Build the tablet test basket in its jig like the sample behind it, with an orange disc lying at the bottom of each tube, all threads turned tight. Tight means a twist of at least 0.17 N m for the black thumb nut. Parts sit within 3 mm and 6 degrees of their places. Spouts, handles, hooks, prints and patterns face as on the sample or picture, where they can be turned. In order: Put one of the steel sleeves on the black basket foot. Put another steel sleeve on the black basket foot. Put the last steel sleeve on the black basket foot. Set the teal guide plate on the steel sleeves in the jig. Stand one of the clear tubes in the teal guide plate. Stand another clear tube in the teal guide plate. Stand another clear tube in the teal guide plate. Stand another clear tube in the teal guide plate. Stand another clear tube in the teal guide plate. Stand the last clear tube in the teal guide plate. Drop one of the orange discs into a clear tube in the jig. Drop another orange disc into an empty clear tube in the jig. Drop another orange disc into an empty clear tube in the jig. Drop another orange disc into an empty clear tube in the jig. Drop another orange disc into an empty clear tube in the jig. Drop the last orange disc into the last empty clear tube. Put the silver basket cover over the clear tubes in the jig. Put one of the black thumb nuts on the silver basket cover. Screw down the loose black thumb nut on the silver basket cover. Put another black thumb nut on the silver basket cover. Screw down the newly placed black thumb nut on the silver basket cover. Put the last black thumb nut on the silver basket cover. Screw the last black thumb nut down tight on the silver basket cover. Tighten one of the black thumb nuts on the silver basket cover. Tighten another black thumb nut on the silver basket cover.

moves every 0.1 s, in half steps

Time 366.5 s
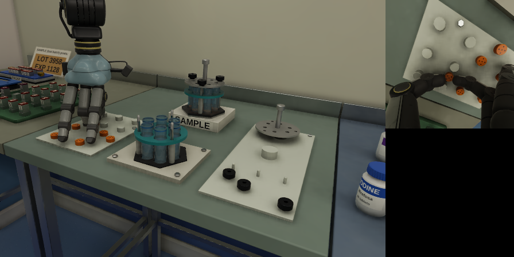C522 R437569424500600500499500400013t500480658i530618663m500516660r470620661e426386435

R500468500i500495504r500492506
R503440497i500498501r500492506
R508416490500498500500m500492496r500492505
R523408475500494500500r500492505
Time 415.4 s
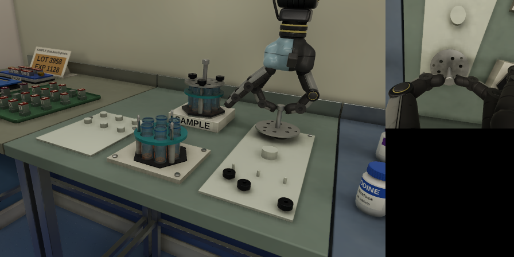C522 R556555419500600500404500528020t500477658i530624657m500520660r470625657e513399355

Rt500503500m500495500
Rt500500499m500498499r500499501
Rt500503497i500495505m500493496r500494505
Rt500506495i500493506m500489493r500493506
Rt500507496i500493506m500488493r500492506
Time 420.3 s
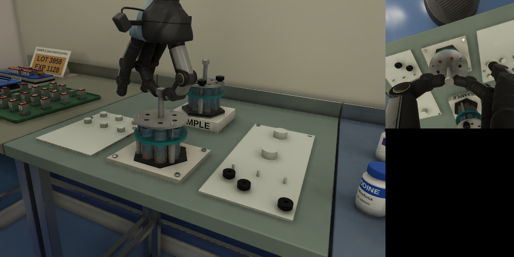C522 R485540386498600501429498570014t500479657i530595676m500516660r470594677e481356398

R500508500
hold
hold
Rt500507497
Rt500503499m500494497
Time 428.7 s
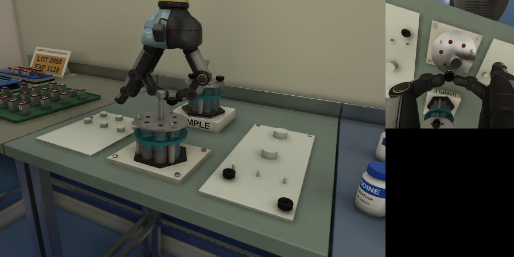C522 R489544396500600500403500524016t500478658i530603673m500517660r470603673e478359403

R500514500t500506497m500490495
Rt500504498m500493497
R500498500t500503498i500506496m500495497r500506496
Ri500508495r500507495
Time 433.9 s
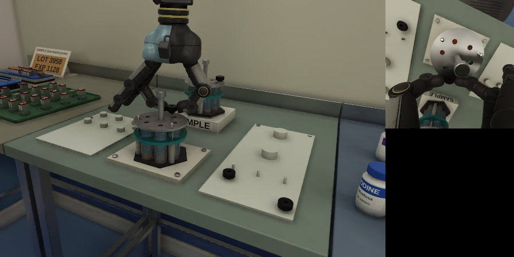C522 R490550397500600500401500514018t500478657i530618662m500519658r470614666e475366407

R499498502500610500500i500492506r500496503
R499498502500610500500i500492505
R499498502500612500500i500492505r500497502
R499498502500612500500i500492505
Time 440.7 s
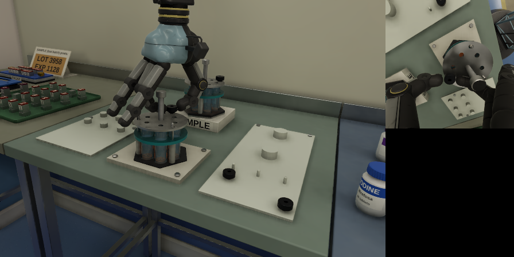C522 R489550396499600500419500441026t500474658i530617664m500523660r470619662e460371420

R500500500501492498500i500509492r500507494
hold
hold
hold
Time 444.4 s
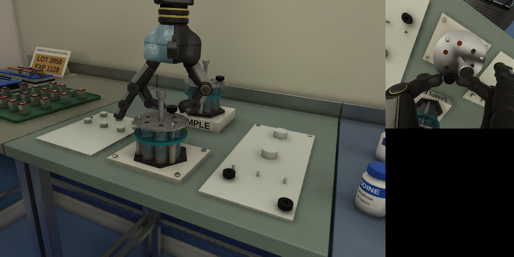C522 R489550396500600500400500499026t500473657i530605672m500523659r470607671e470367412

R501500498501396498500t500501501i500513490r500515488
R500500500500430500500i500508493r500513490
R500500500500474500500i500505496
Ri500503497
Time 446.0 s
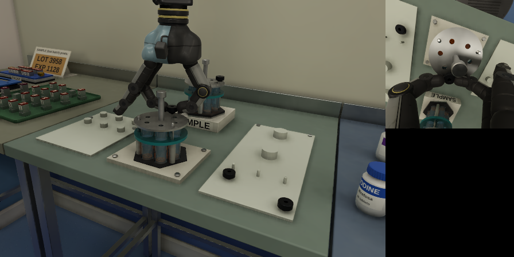C522 R490550397501600500402500520018t500477657i530609670m500518659r470614666e476366407

R499498502500612500500r500497502
R500498500500612500500
R500498500502610501500
R499500502502608501500
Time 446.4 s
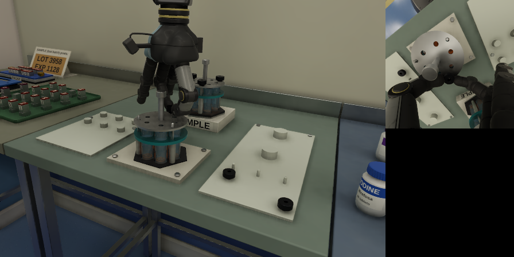C522 R490550396500600500459500591017t500477658i530609670m500518659r470606671e483365400

R497500501500576500500
R497498501500532500500i500499501r500501499
R497498503500506500500
hold
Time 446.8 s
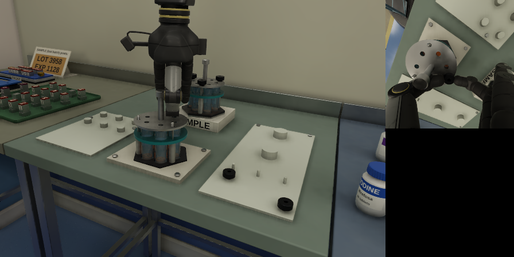C522 R490550396500600500494500600017t500477658i530607671m500518659r470604673e485365397

hold
R499500502500494500500t500508497m500489495r500506496
R497500501500492500500t500504499i500501499m500495498r500503499
R497500501500492500500t500499500i500501500m500499500r500501500
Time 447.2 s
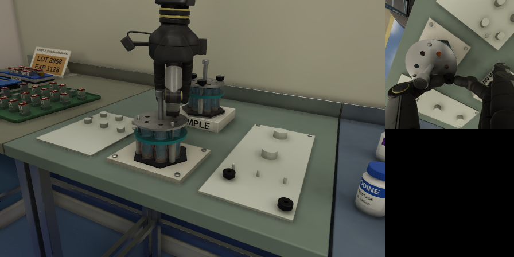C522 R490550396500600500492500600018t500477658i530606672m500518660r470604673e486365397

R497500501500484500500m500501500
R497500501500448500500i500502499
R497500501500408500500t500500499m500501499
R499500502501388498500t500499499i500503498m500503499r500503498
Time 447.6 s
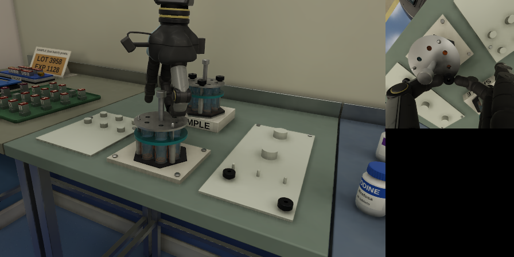C522 R490550396499600500458500591022t500475658i530607671m500520660r470602674e484365398

R499500502501386498500t500498500i500502499m500504500
R498500499500386500500m500503500
R498500499500388500500e453508545
R501500498500390500500
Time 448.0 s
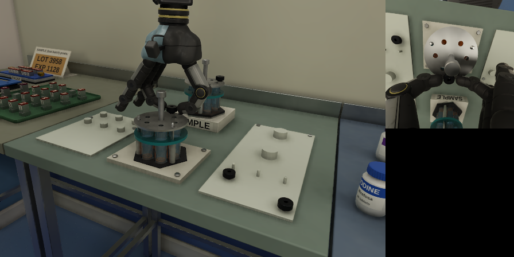C522 R490550396500600501404500528026t500473658i530609670m500523659r470603674e477366406

R498500499500390500500t500501500i500507494r500508495
R498500499501392498500i500509493r500515489
R499500497501398498500i500513490m500501501r500512492
R500498500499434497500i500510492r500515489
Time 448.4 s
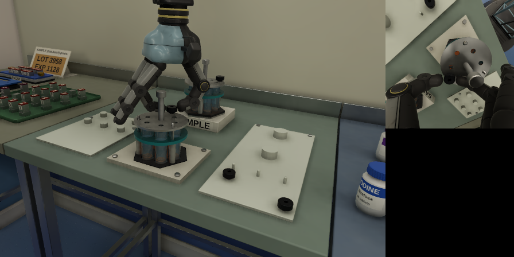C522 R489550396500600501414500450026t500474658i530618663m500523660r470612668e460371420

R502500501498476499500i500506494
R503500499500498500500r500509492
Ri500504496r500505496
Ri500505496r500505496
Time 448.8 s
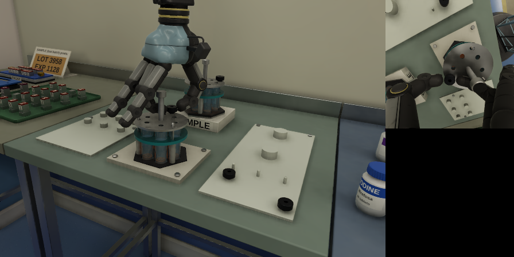C522 R490550396500600500420500441026t500474658i530619662m500524660r470621660e458372421

hold
Ri500505496r500501499
Rt500503500i500502498m500497500r500501499
R500500500500504500500t500505500m500495500
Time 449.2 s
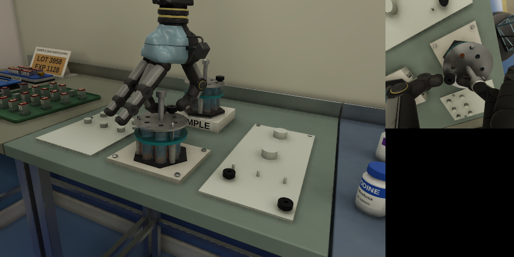C522 R489550396500600500419500441025t500475658i530624657m500523660r470623659e458372421

R499500502500506500500m500495500e497502501
R500500500500506500500t500499500m500495500e497502501
R500500500500524500500t500501499i500501499m500496498r500501499
R499500502500564500500t500504497i500498502m500491495r500498502
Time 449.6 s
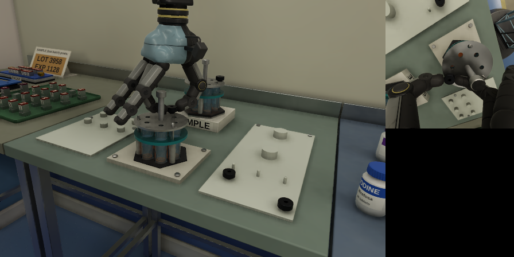C522 R489550396500600500416500445020t500476658i530623659m500520661r470623659e459372420

R501500503500594500500t500508496i500494505m500487493r500493505
R502500501500608500500i500491507r500491507
R502498501500610500500t500508497i500491507m500487494r500491507
R500498500500610500500i500494504r500496503
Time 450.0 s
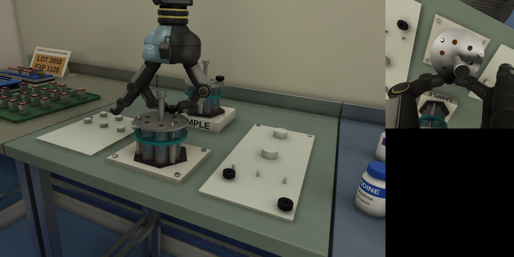C522 R490550397500600500403500523018t500477657i530612668m500518660r470611668e474367408

R500498500500610500500i500497502r500498501
R499498502500612500500
R499500502500612500500
R500500500502610501500
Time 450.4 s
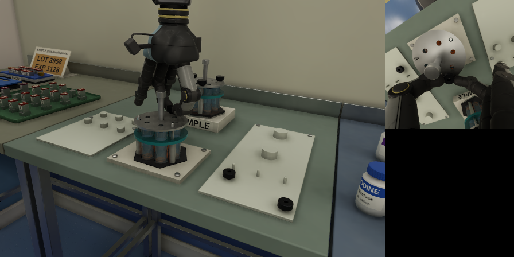C522 R490550397501600500452501588017t500477658i530606671m500518660r470604673e482365401

R499498502502592501500
R499498502500550500500
hold
hold
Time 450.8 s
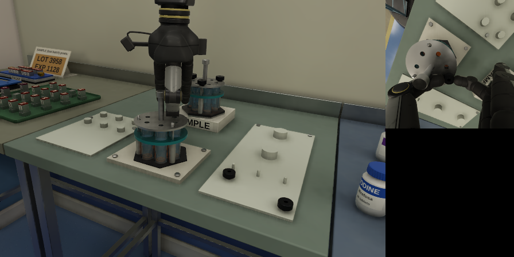C522 R490550396500600500494500600018t500477658i530606672m500518660r470603673e485365398

hold
hold
R497500501500496500500t500505498i500501499m500493497r500503498
R497500501500494500500t500501500i500501500m500499500r500501500
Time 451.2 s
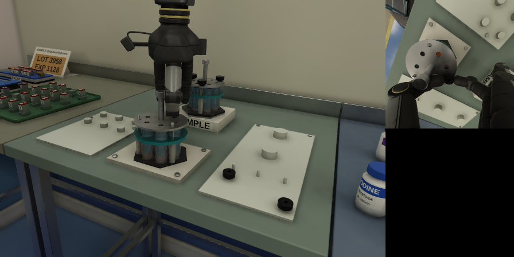C522 R490550396500600500494500600018t500477658i530605672m500518660r470603673e485365398

R499500502500492500500t500499500m500501500
R499500502500484500500i500502499
R497500501500448500500t500499499m500501499r500501500
R497500501500408500500i500499501r500498501
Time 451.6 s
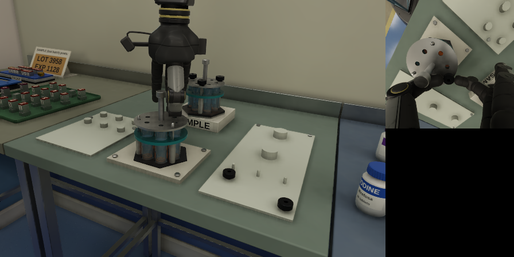C522 R490550396500600500476500597021t500475658i530607671m500520660r470604673e485365398

R499500502500390500500t500497500i500502499m500504500r500502499
R499500502500388500500
R498500499500388500500t500498500
R498500499500388500500i500505497r500506496e445510553
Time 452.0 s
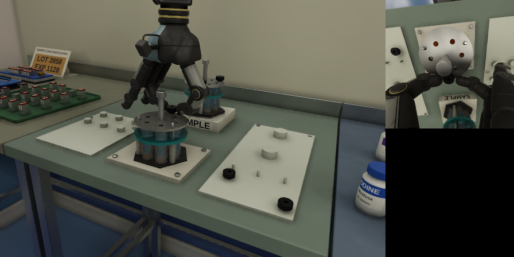C522 R490550397500600500418500557027t500473658i530607671m500523660r470604673e479366403

R498500499500390500500t500501500i500511492r500512492
R498500499500390500500t500502500i500511492r500510493
R499500497500394500500i500511491r500515489
R501500498501400498500i500506495r500510492
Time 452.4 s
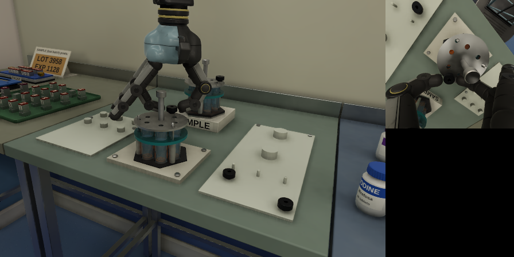C522 R489550396499600500406499467026t500474658i530618663m500523660r470616665e464370417

R501500498501434498500i500505496r500508493
R500500500501474498500i500505496
Ri500505496r500504496
R501500498500502500500r500505496
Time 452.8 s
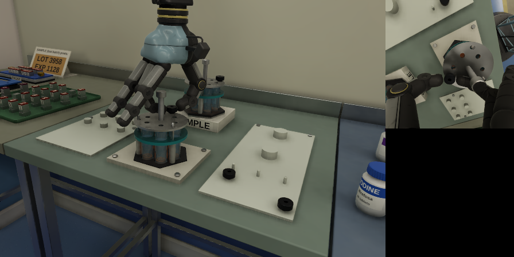C522 R489550396500600500420500440026t500474658i530622659m500523660r470621660e456373422

R500500500
Rr500503497
Rt500501500m500499500
R500500500500502500500t500504500m500495500
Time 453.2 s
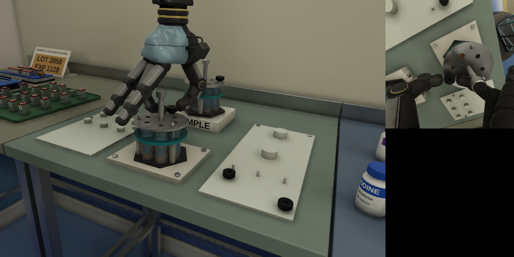C522 R489550396500600500419500441026t500474658i530625657m500523660r470625657e456373422

R500500500500504500500t500505500
R500500500500506500500m500495500
R500500500500508500500t500499500m500498499
R500500500500536500500t500502498i500497503m500493496r500496503
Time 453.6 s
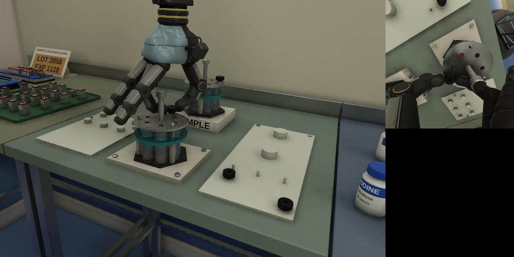C522 R489550396500600500417500444020t500477658i530625657m500520661r470625657e457372421

R500500500500576500500t500505497i500493506m500488494r500493506e552478463
R502500501500600500500t500508496i500493506m500487493r500492506
R502500501500608500500t500508496i500492506m500487494r500492506
R502498501500610500500i500492506r500492506
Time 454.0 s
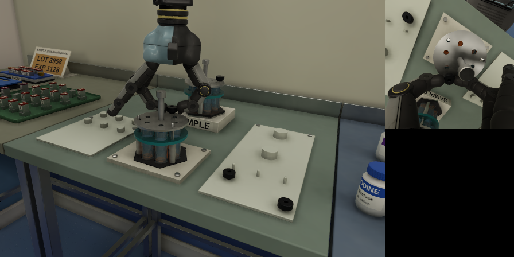C522 R490550396501600500400501508018t500477657i530617663m500519659r470616663e470368412

R499498502499610502500i500492506r500492505
R499498502499610502500i500492505r500492505
R500498500500612500500i500492505r500492505
R500498500500612500500t500508496i500493504r500492505
